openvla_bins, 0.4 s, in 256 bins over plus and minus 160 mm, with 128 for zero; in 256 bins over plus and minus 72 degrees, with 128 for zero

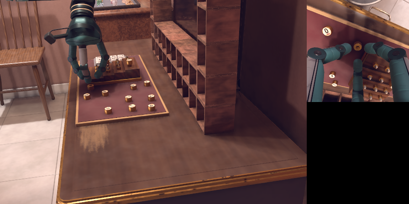R -178 -74 1000, 5 91 41, -2 -41 91, 29, tips 0 -22 152, 19 11 152, -20 11 152. Base. Camera 1143, -5 -91 -41

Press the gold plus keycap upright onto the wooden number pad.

128 137 132 128 128 128 49 128 128 128 128 128 128 128 128 128 128 128 128
